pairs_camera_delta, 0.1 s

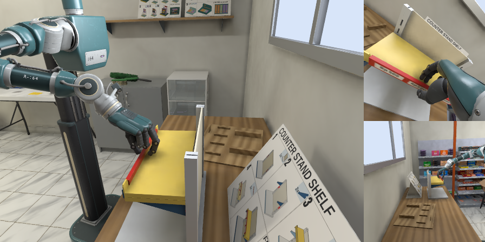R -109 84 637, 13 91 39, 97 -4 -23, 25, tips 15 27 125, 24 66 125, 7 66 125, -10 42 64, -22 40 57. Base. Camera 541, -3 -92 -40

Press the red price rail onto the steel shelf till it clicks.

grip=-1 thumb thumb_x=+0 thumb_y=+0 thumb_z=+0 index index_x=+0 index_y=-1 index_z=+0 middle middle_x=+0 middle_y=+0 middle_z=+0 ring ring_x=+0 ring_y=-2 ring_z=+2 little little_x=+0 little_y=+0 little_z=+2 | base forward=+0 left=+0 turn_left=+0.0
